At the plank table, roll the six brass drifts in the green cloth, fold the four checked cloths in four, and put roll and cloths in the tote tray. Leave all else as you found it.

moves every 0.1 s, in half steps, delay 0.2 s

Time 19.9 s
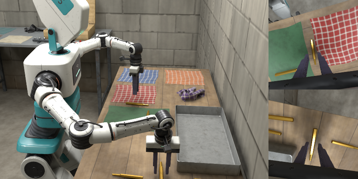C525 R530716515500599514400500504036e457653488 L503701679500600500520500598034e451637733

R500504500
hold
hold
R500500500500500500464
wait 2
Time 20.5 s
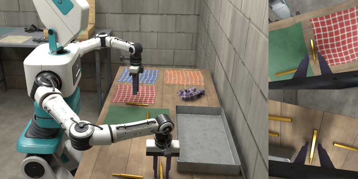C525 R530720515500599514400500504036e457655489 L503701679500600500520500598034e451637733

hold
hold
hold
hold
hold
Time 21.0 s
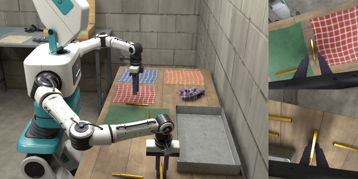C525 R530720515500599514400500504017e457655489 L503701679500600500520500598034e451637733

R496484504
R493466509
R490446521
R486438536
R485454560
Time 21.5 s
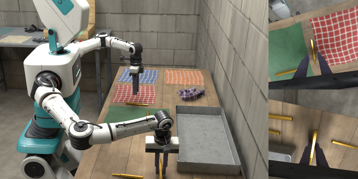C525 R529717516500599514400500504017e456654488 L503701678500600500520500598034e451637733

R483476582e513496511
R483490595500502500500e520502518
R485494596e525504523
R485498594
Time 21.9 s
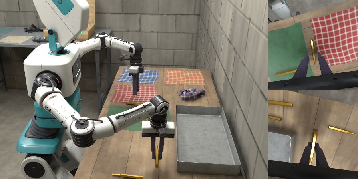C525 R526707531501599513400500504017e458652489 L503701678500600500520500598034e451637733

R487498594
R485498594502502500500
R485498594
R485498594
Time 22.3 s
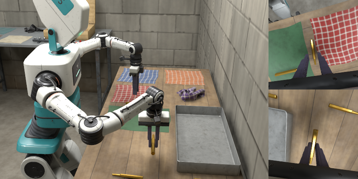C525 R523707552501599513400500505017e464653495 L503701678500600500520500598034e451637733

R487498594
R485496594
R485496592500502500500e533500557
R485498592e531496559
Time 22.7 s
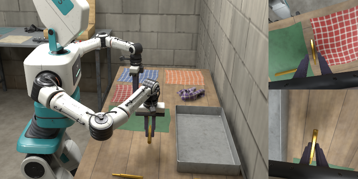C525 R519707574501599514400500506017e472656505 L503701678500600500520500598034e451637733

R485498594
R485498594
R487496594502502500500
R487496594
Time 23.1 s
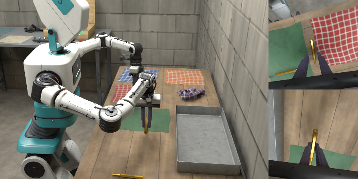C525 R516706594501599513400500507017e479655519 L503701678500600500520500598034e451637733

R485498594
R485498594
R485498592502502500500
R486510586
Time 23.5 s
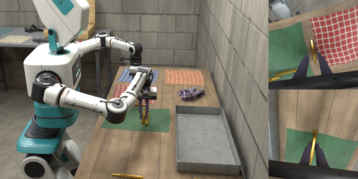C525 R513706615501599514400500508017e483656536 L503701679500600500520500598034e451637733

R488526574
R493540545
R498548518e495516513
R498544504
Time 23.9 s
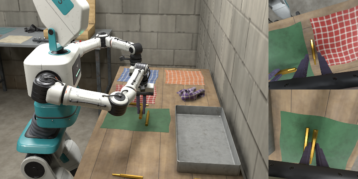C525 R510709632501599514400500509017e484656553 L503701679500600500520500598034e451637733

R498534500
R500516500
hold
hold
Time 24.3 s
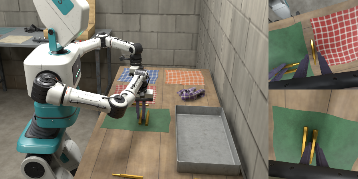C525 R510719634501599514400500509017e483660555 L503701678500600500520500598034e451637733

hold
R500500500498500500510
R500500500498500500508
hold
hold
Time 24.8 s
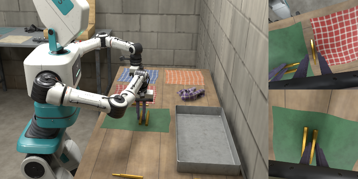C525 R510719634501599514400500509017e483660555 L503701679500600500520500598034e451637733

hold
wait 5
R500502498
hold
hold
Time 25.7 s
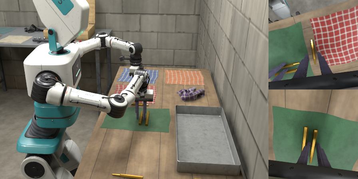C525 R510719634501599514400500509025e483660555 L503701679500600500520500598034e451637733

hold
R500484498500500500503
R500464496
R499440492
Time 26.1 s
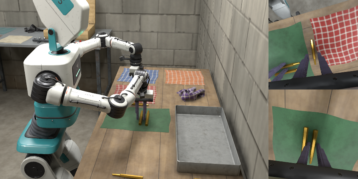C525 R510719634501599513400500509025e483660555 L503701679500600500520500598034e451637733

R502428484502502500500
R507434459502510500500
R514446432504520498500
R520466415504524498500
